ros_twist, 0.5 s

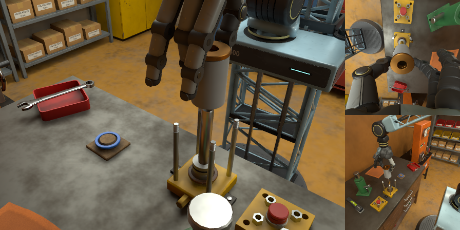R 624 118 1192, 0 1 -100, 100 -2 0, 49, tips 0 -38 176, 30 95 176, 0 34 178, -30 95 177. Base. Camera 1010 342 1398, -65 -49 -58, -61 79 0

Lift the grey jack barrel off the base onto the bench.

twist: {linear: {x: 0.146, y: -0.020, z: -0.098}, angular: {x: 0.00, y: 0.00, z: 0.00}}
gripper: {position: 0.034}
thumb: {thumb_x: 0.000, thumb_y: 0.000, thumb_z: 0.000}
index: {index_x: 0.000, index_y: 0.000, index_z: 0.000}
middle: {middle_x: 0.000, middle_y: 0.000, middle_z: 0.000}
ring: {ring_x: 0.000, ring_y: 0.000, ring_z: 0.000}
cmd_vel: {linear: {x: 0.000, y: 0.000}, angular: {z: 0.000}}
